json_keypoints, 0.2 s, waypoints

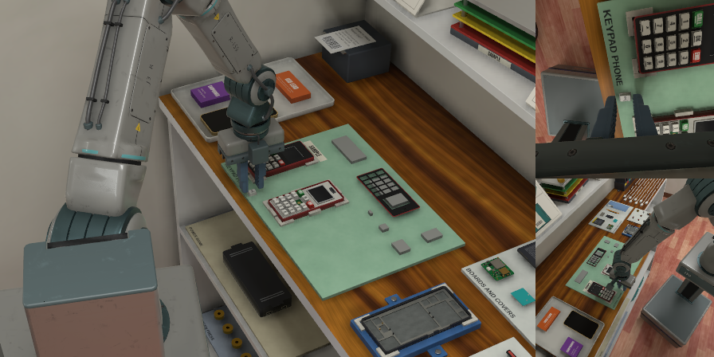R 433 -270 36, 0 0 -100, 21 -98 0, 20. Base. Camera -818 -54 1094, 76 -15 -64, -19 -98 0
{"arm": {"points": [433.5, -270.2, 156.0, 429.2, -250.8, 36.0, 437.7, -289.7, 36.0]}, "base": [0.0, 0.0, 0.000]}

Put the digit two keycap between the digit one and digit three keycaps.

{"arm": {"points": [433.6, -270.5, 144.6, 429.3, -251.1, 24.6, 437.9, -290.0, 24.6]}}
